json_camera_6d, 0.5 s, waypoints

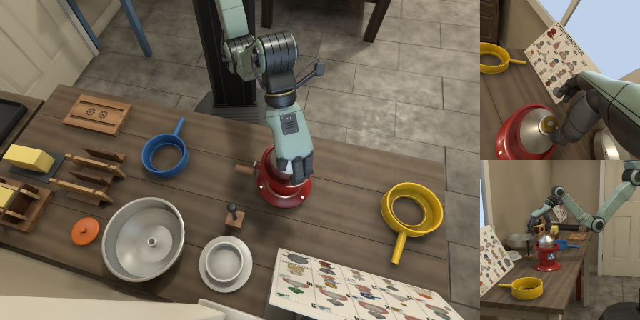R 128 0 691, 6 46 89, 23 86 -46, 74, tips 10 7 147, 31 101 150, 8 101 150, -13 48 79. Base. Camera 847, -6 -46 -88
{"arm": {"position": [0.128, 0.000, 0.691], "rotation": [0.972, -0.227, 0.053, 0.226, 0.858, -0.461], "gripper": 0.074, "thumb": [0.010, 0.007, 0.147], "index": [0.031, 0.101, 0.150], "middle": [0.008, 0.101, 0.150], "ring": [-0.013, 0.048, 0.079]}, "base": [0.000, 0.000, 0.000]}

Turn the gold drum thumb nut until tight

{"arm": {"position": [0.145, 0.003, 0.688], "rotation": [0.976, -0.215, 0.043, 0.210, 0.861, -0.463], "gripper": 0.064, "thumb": [0.040, 0.023, 0.148], "index": [0.031, 0.101, 0.150], "middle": [0.008, 0.100, 0.150], "ring": [-0.013, 0.048, 0.079]}, "base": [0.000, 0.000, 0.000]}
